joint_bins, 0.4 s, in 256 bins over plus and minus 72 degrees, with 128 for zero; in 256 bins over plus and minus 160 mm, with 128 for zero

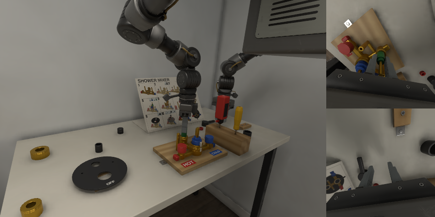R joints 79 17 -126 67 -50 4 41, 567 -227 57, 0 0 -100, -97 -26 0, 40. L joints 77 12 -114 97 -65 -16 48, 437 98 96, 0 0 -100, 81 -59 0, 22. Torso joints 916. Base. Camera -144 478 386, 87 -41 -29, -42 -91 4

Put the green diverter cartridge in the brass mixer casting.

128 128 128 128 128 128 128 93 125 127 127 123 131 127 124 46 128 128 128 128
